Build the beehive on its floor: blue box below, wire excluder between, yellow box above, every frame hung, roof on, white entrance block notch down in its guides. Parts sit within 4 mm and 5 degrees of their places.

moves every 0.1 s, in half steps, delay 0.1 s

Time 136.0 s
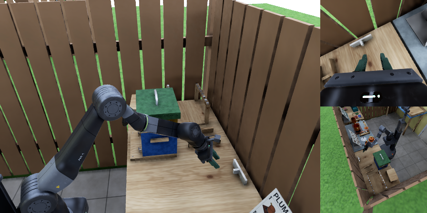C531 R565699448559581502485514402040e456603426

R565560552485470501500
R562562549485472501500
R556562545487474501500
R541554534491482499500
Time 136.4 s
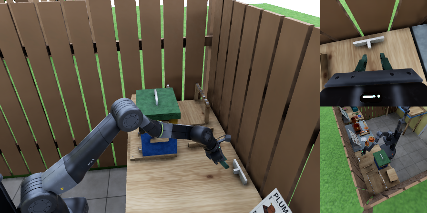C531 R579712459557582506506503400040e468621433

R524542519495490498500
R509520507497494499500
R501506502
hold
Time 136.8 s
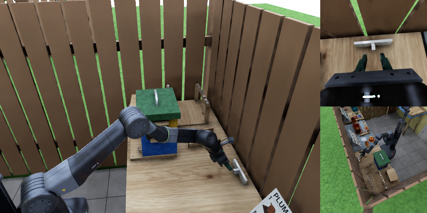C531 R582718462557582506511500401040e471628435

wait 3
R499498498
hold
R497498499
hold
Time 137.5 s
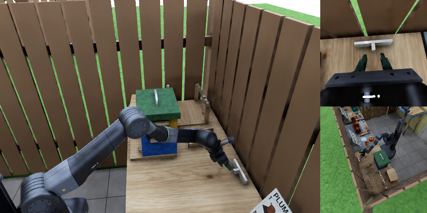C531 R582718461557582506511500401040e470628435

hold
R515522501
R532544500
R535554502
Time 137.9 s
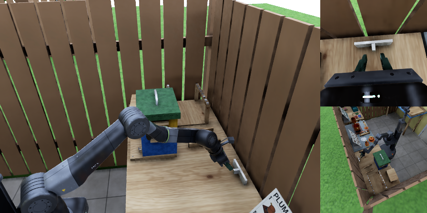C531 R585721462557582506511500401040e473634435

R533544502501500497500
R529540502
R522532500
R511518500
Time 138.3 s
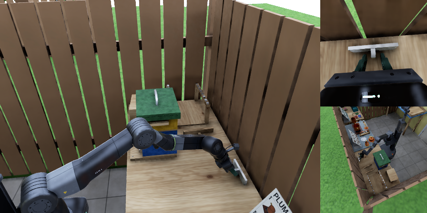C531 R592731462557582506511500401040e478646436

hold
hold
R497500499500500500460
hold
hold
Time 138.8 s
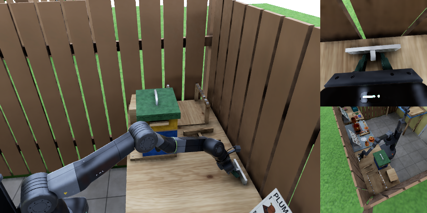C531 R593732462557582506511500401040e478647436

hold
hold
hold
hold
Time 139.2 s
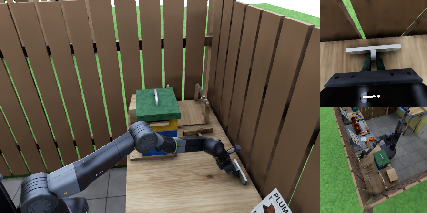C531 R593732462557582506511500401013e478647436

hold
R483476500
R463454499
R438444500
R415452501
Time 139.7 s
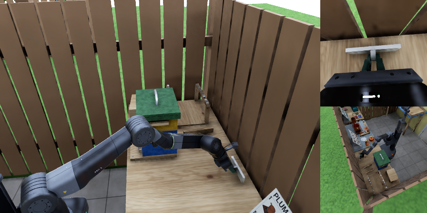C531 R585724462557582507511500401013e473634436

R405454502
R403458503
R401462504501502502500
R399464504
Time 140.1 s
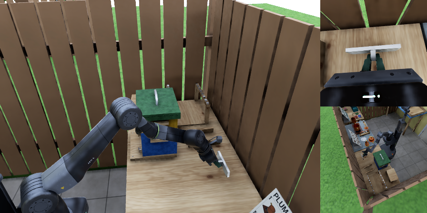C531 R564715463557582507511500401013e460613435

R398468503
R398472503
R398478503
R396482503
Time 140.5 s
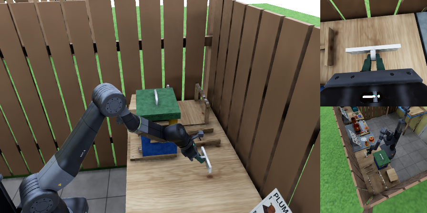C531 R542708464557582506511500401013e447598433

R396486501
R396490501500500500500
R396496501
R394500502
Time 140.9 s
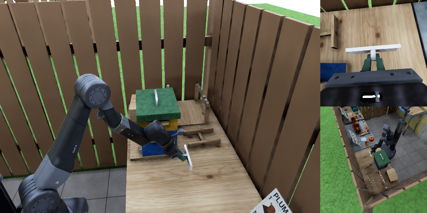C531 R519705464558582506510500401013e435588430

R394504502
R396508501
R396510501
R396512501
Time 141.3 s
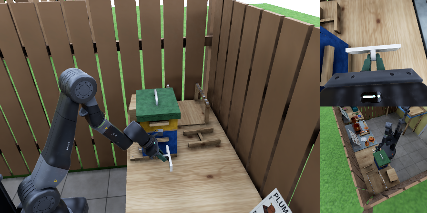C531 R495706464557582506510500401013e425582428

R396514501
R396514503
R398514509500502500500
R403514520
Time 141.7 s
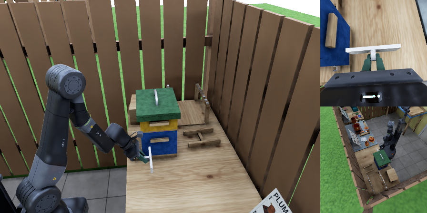C531 R472708465558582506510500400013e416579430

R413514542
R429516566
R454516586
R476512599
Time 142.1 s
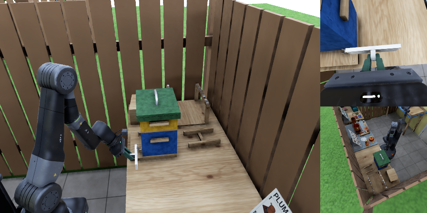C531 R456711478558582506510500400013e406582441

R492510604
R501510604
R505510603
R505510603
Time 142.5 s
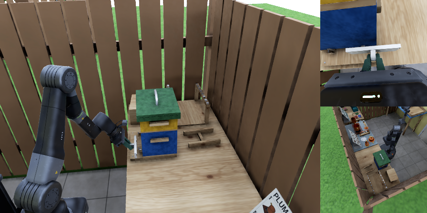C531 R455713501557582505509500400013e402589454

R507512602
R509514595
R510520571
R512524547
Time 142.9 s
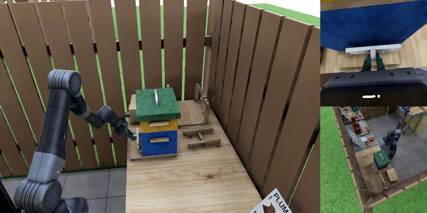C531 R457717521557582505509500400013e401599465

R509516522
hold
hold
hold
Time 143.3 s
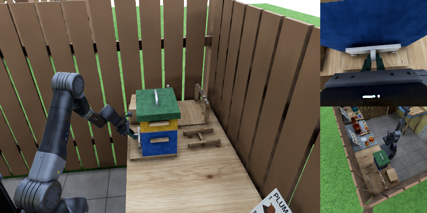C531 R458719524557582506510500400013e402601467

hold
hold
hold
R501502497
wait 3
R501502502
R501508504
R501520502
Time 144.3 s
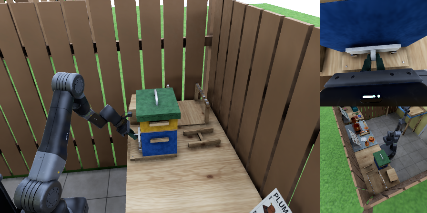C531 R458719525557582506510500400013e402602468

R502530499501500502500
R502536499
R500532500
R499518498
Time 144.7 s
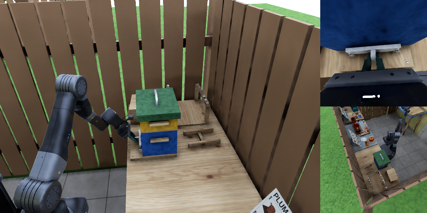C531 R459726525557582506509500400013e404606471

hold
R499502498
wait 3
R499502498500500500517
hold
hold
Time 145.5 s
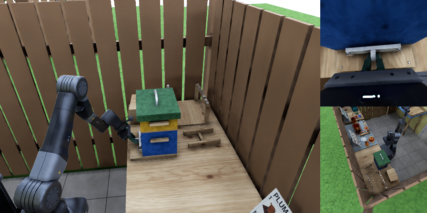C531 R459727525557582506510500400013e404607472

hold
hold
hold
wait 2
R486478497
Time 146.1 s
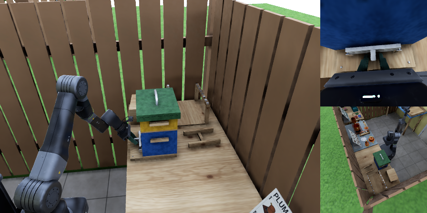C531 R459727525557582505510500400030e404607472

R471456496500500500540
R457436495
R455424494
R455418494
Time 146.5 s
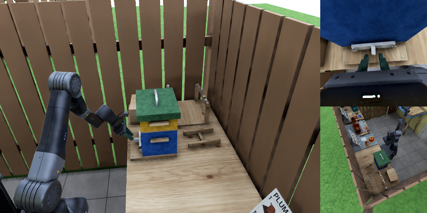C531 R450714524557582506510500400030e397597464

R459422494
R468438495
R478458498
R489480498
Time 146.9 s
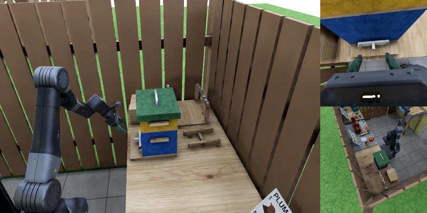C531 R443700523557582506510500400070e391590456

hold
hold
hold
hold
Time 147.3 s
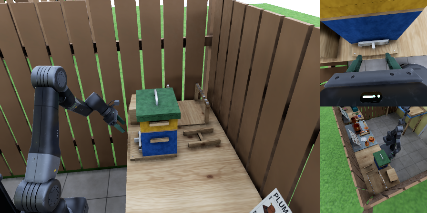C531 R443699523557582505510500400070e391589456

hold
hold
hold
hold
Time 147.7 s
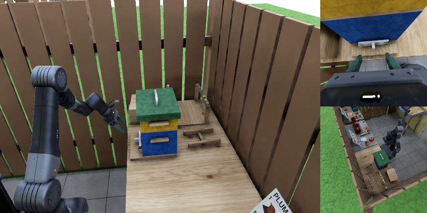C531 R443699523557582505510500400070e391589456

hold
hold
hold
hold
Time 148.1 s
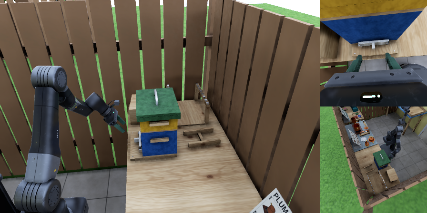C531 R443699523557582505510500400070e391589456

done
